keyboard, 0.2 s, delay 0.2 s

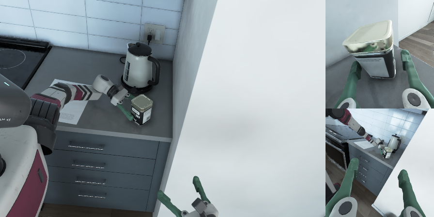R 133 651 360, -44 21 87, 89 0 45, 100. L -9 846 853, 85 31 -44, -46 0 -89, 100. Camera 1807, 9 69 72, 99 -13 0

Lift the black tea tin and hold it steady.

L> d1 r1
